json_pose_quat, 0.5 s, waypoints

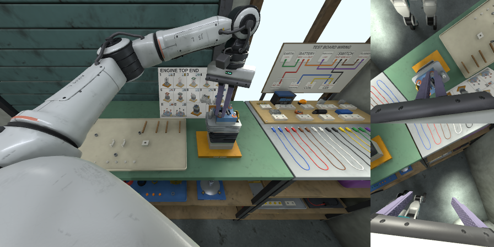R 405 -302 298, 0 0 -100, 0 -100 0, 128. L 523 146 229, 0 0 -100, -14 99 0, 12. Base. Head 34 42. Camera 140 47 506, 62 42 -67, 56 -83 0
{"right": {"position": [0.405, -0.302, 0.298], "rotation": [0.001, -1.000, 0.001, 0.001], "gripper": 0.128}, "left": {"position": [0.523, 0.146, 0.229], "rotation": [0.002, 0.069, -0.998, 0.000], "gripper": 0.012}, "base": [0.000, 0.000, 0.000], "head": [0.593, 0.731]}

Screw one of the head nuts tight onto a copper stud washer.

{"right": {"position": [0.405, -0.302, 0.299]}, "left": {"position": [0.523, 0.145, 0.229], "rotation": [0.001, -0.310, -0.951, 0.002], "gripper": 0.000}}
